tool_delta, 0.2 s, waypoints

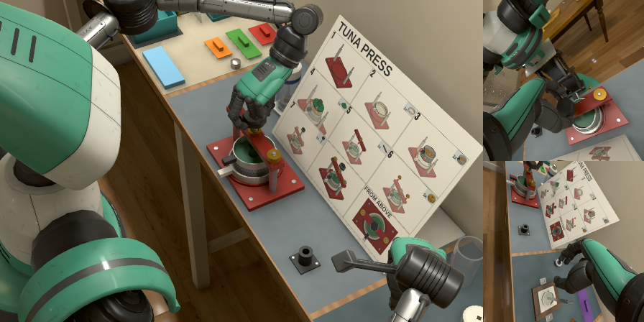R 225 871 533, 0 100 -1, 22 1 98, 34, tips 15 22 124, 23 71 126, 6 71 125, -10 40 66, -21 39 60. L 16 889 934, 2 100 0, 86 -1 51, 39, tips 16 -20 124, 24 -73 125, 7 -74 125, -10 -43 56, -22 -42 51. Base. Camera 1041, -1 74 68, 100 1 0

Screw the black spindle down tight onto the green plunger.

R500500500500500500499t500499500m500500499r500501499l501500499 L498500499501501552485t499479495i499510498m500511497r500501500l500500500 B500500500
